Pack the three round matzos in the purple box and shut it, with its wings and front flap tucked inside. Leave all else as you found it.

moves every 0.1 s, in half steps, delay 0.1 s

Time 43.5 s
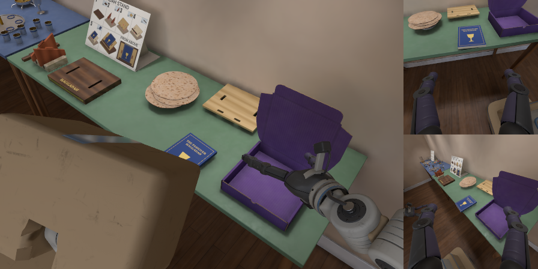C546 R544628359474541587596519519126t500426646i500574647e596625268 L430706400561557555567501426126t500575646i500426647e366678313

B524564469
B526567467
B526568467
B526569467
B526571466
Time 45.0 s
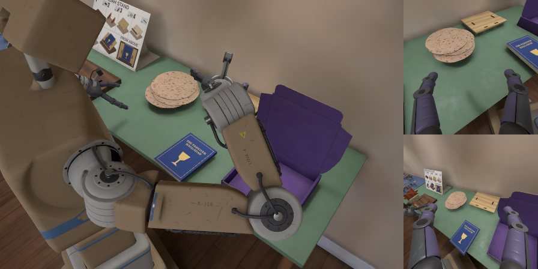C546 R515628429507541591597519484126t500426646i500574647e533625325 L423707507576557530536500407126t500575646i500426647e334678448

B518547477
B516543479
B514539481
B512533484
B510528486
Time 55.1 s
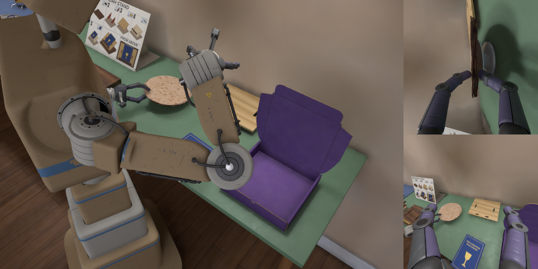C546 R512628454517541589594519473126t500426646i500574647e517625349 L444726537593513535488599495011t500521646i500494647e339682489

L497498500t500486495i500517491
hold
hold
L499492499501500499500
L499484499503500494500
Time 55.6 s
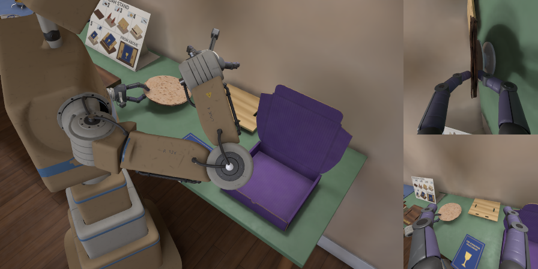C546 R512628454517541589594519473126t500426646i500574647e517625349 L444726537593512535489599495008t500519645i500494645e339682489

L499470499504500490500
L497456500505500486500
L496442499505500486500t500488496
L497432497505500486500
L499428499505500489500
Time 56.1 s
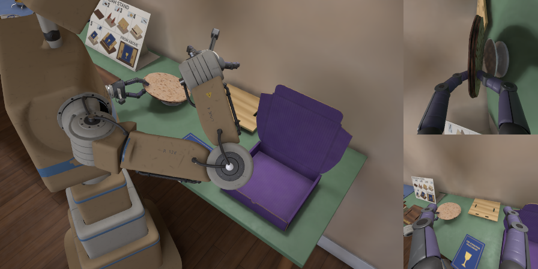C546 R512628454517541589594519473126t500426646i500574647e517625349 L444717537593503536497600499008t500518645i500493646e337681488

L497430500505500489500t500489496i500518490
L497444500504500490500
L497462497503500491500i500519489
L499480499
hold
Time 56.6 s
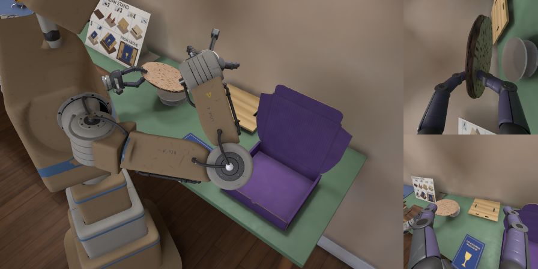C546 R512628454517541589594519473126t500426646i500574647e517625349 L444702537593494536505600502009t500518645i500492647e334678487

Li500519490
Li500519490
hold
hold
hold
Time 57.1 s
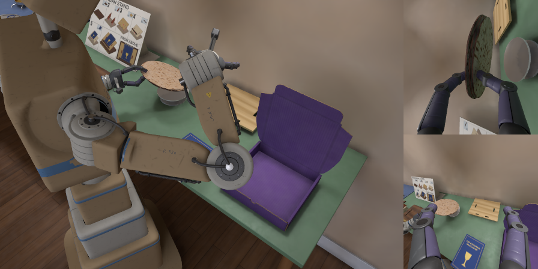C546 R512628454517541589594519473126t500426646i500574647e517625349 L444701537593493536506600502009t500518645i500492647e334678487

hold
hold
L499496499
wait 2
Li500519489
hold
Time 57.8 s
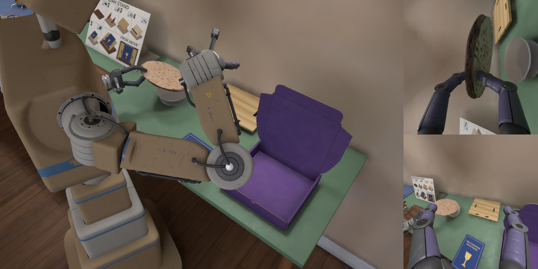C546 R512628454517541589594519473126t500426646i500574647e517625349 L444701537593493536506600502009t500518645i500492647e334678487

hold
hold
hold
hold
Li500520489
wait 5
Lt500489497
hold
Le493496521
Lt500489496e487488551
Le487484568
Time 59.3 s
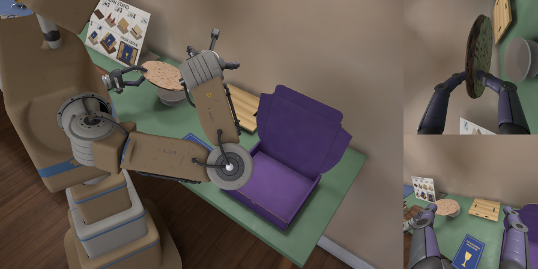C546 R512628454517541589594519473126t500426646i500574647e517625349 L444701537593493536506600502009t500519646i500492646e333677488

Le493484571
Le500486572
Le506488569
Le513488568
Li500521488e514492552
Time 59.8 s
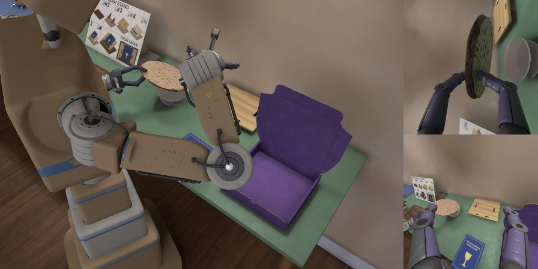C546 R512628454517541589594519473126t500426646i500574647e517625349 L444701537593494535506600502009t500519646i500492646e331673507

Li500520489
hold
hold
hold
hold
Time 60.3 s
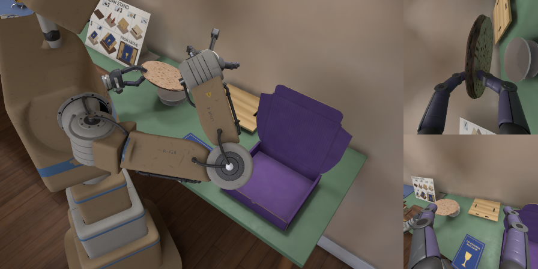C546 R512628454517541589594519473126t500426646i500574647e517625349 L444701537593493536506600502010t500519646i500492646e333672514

Li500521488
hold
hold
Li500520489
hold
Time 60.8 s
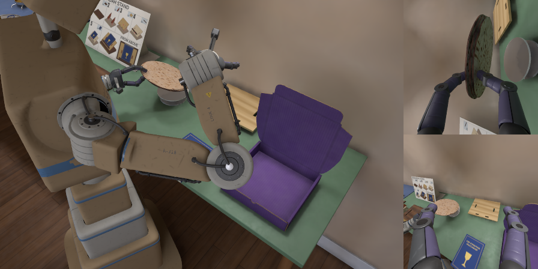C546 R512628454517541589594519473126t500426646i500574647e517625349 L444701537593493536506600502010t500519646i500493646e333672513

hold
hold
hold
hold
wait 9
B500496502
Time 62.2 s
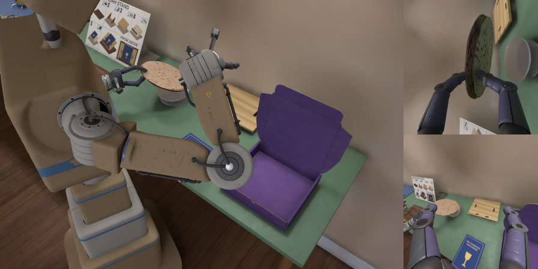C546 R512628454517541589594519473126t500426646i500574647e517625349 L444701537593493536506600502010t500519646i500493646e333672513

B499489506
Li500521488 B497481510
B496474514
B496467518
B495459522
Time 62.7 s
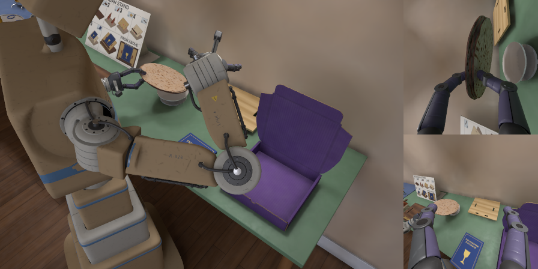C546 R514628450515541590595519475126t500426646i500574647e522625345 L443701531592493538506600502010t500519646i500493646e333672504

Li500520489 B494453525
B494448528
B494442532
Li500520488 B493438534
B493437534
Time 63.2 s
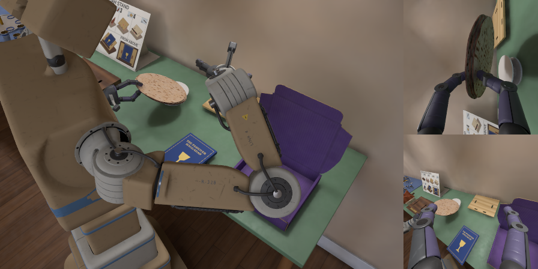C546 R520628436506541591597519485126t500426646i500574647e539625332 L442701509588493547506600503009t500519646i500493646e336672472

B493435535
Li500520489 B493434535
Li500519489 B493434535
B493435535
Li500520489 B493435536
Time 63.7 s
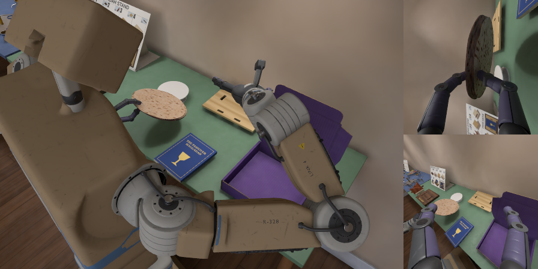C546 R532628418494541591598519498126t500426646i500574647e564625318 L445701480581493558505600504009t500519646i500493646e344672430

B493438533
B493442531
B494448528
B495454525
B495459522
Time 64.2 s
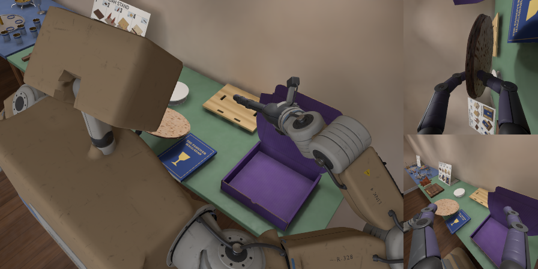C546 R545628402483541590598519510126t500426646i500574647e588625307 L450701454573493568505600505009t500519646i500493646e356672392

B496466519
B497473515
Li500519489 B497481510
Li500520489 B498489506
hold
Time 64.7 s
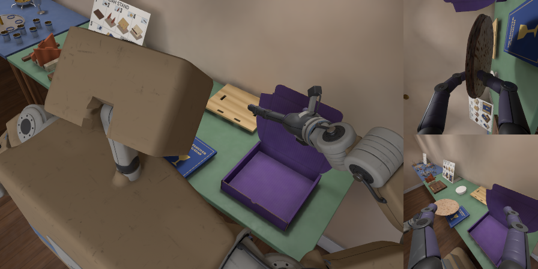C546 R552628395477541588597519516126t500426646i500574647e601625303 L455701441569493572504600505009t500519646i500493646e364672373

hold
L497498500500500500500
hold
Li500519489
hold
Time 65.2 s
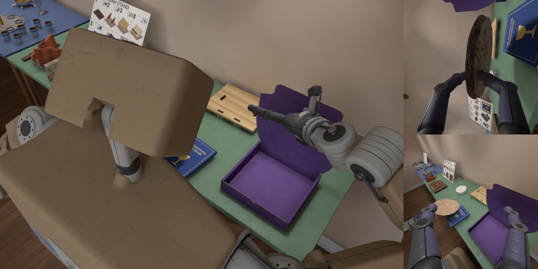C546 R552628395477541588597519516126t500426646i500574647e602625303 L454701440569494573504600504010t500519646i500493646e365672371

hold
hold
hold
hold
hold
